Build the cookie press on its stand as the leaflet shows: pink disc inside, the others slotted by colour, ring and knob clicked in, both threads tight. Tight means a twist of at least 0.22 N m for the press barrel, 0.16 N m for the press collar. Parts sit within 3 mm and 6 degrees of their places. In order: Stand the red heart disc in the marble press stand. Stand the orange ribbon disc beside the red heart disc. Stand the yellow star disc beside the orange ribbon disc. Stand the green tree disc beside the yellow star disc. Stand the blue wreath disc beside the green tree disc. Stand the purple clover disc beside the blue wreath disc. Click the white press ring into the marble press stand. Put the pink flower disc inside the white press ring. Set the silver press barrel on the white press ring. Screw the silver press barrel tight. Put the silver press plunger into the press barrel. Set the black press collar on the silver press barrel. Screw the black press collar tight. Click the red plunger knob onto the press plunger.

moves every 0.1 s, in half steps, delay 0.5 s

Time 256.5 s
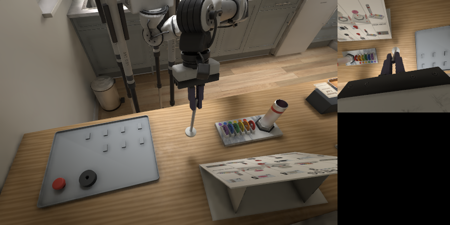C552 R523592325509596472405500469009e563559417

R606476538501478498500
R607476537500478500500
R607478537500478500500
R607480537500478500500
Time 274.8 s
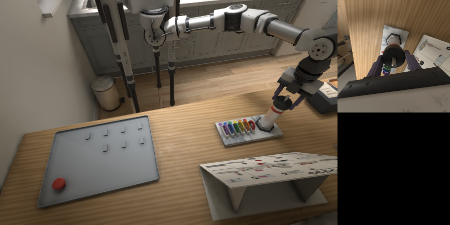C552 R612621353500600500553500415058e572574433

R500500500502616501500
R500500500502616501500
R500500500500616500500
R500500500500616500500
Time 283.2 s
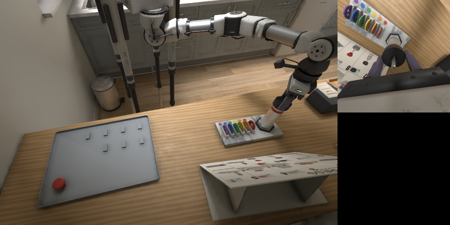C552 R612622352500600500556500583058e573580433

R499500502500424500500
R499500502501404498500e500506503
R500500500501394498500
R500500497500392500500
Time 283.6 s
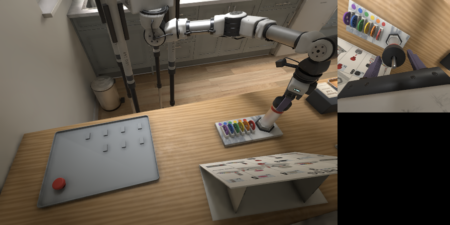C552 R612622352500600500561500579071e573580433

R500500500500390500500
R500500500500390500500
R502500501500392500500
R500500500500392500500
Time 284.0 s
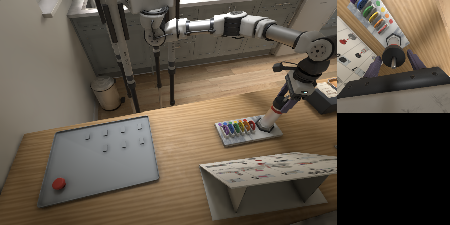C552 R611622353500600500516500599071e573580433

R500500500500392500500
R500500500500392500500
R500500500500392500500
R500500500501392498500
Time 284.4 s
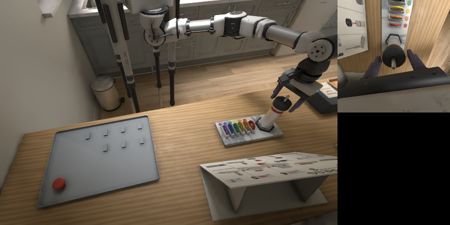C552 R611622352500600500442500582071e573580433

R500500500501392498500
R500500500498392499500
R500500500498392499500
R500500500500392500500
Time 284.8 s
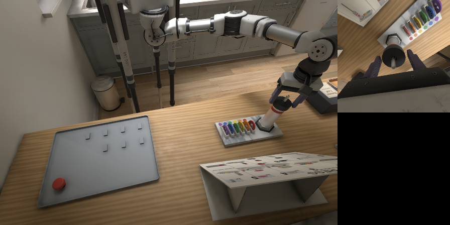C552 R611622352500600500402500518071e573579433

R500500500500392500500
R500500500500392500500
R500500500500392500500
R500500500500394500500e500502500
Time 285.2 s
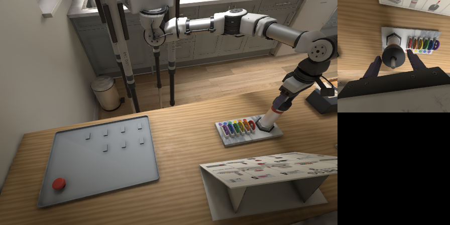C552 R611622352500600500417500444071e573578433

R500500500500410500500
R500500500500434500495
R500500500500464500500
hold
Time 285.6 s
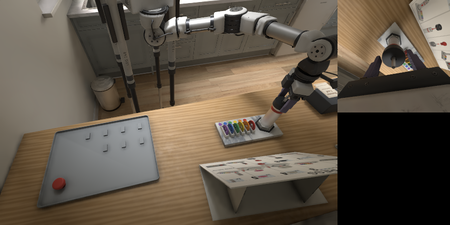C552 R612622353500600500479500402071e572576434

R500500500500500500500
R500500500500504500500
R500500500500502500495
hold
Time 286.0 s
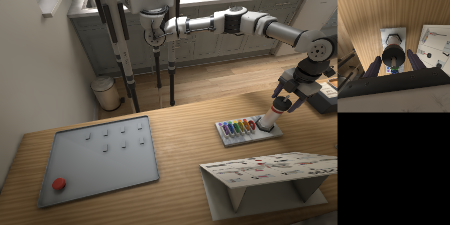C552 R612622352500600500541500409071e572576434

R500500500500500500495
hold
R500500500500500500495
hold
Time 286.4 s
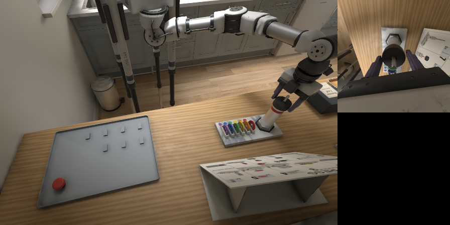C552 R611622352500600500546500411066e572576434

hold
R500500500500524500500
R500500500500552500500
R500500500500580500500
R500500500500598500500
R500500500500606500500
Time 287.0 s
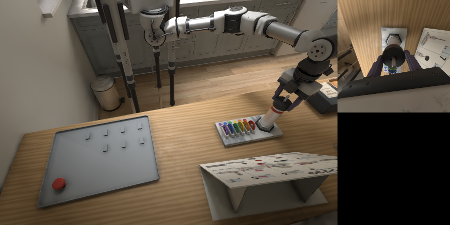C552 R611622353500600500546500411058e572576434

R500500500500608500500
R500500500500610500500
R500500500500610500500
R500500500500610500500
